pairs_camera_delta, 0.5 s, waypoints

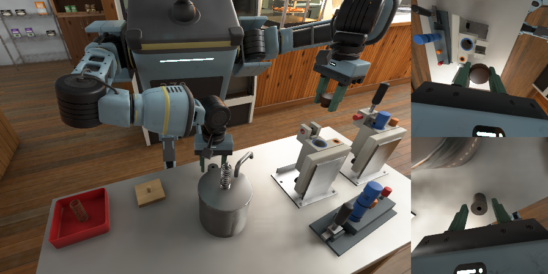R 24 100 691, 0 80 60, -100 0 0, 54. L 324 -92 574, 0 80 60, -33 -56 76, 40. Base. Camera 538, 0 -80 -60

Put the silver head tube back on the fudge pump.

R: position x=+0 y=+14 z=+10 rotation rx=-0.1 ry=+0.2 rz=-0.3 | L: position x=+0 y=+0 z=+0 grip=-10
